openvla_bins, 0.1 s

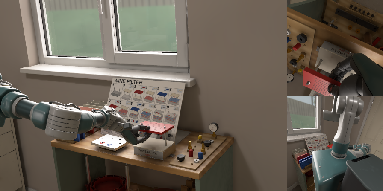R 16 150 1581, 76 -20 62, 5 97 26, 5, tips 15 37 124, 23 56 126, 6 57 125, -10 43 56, -22 42 51. Base. Camera 701, -7 -96 -27

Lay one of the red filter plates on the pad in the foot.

128 129 129 126 127 132 10 127 123 130 128 130 129 128 131 129 128 128 128 128 128 128 128 128 128
